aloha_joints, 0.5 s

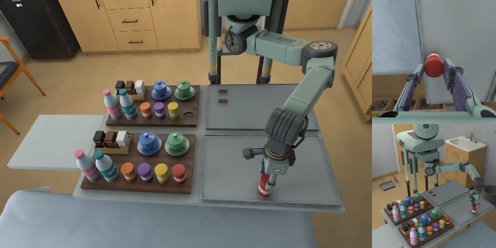R joints -50 103 86 76 79 97 60, 812 111 103, 0 0 -100, -100 -4 0, 43. Torso joints 603. Base. Camera 1206 -3 804, -63 -19 -76, -18 98 -10
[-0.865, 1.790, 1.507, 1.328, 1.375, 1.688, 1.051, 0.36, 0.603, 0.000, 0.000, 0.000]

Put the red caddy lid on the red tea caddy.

[-0.870, 1.767, 1.524, 1.343, 1.392, 1.665, 1.047, 0.45, 0.603, 0.000, 0.000, 0.000]
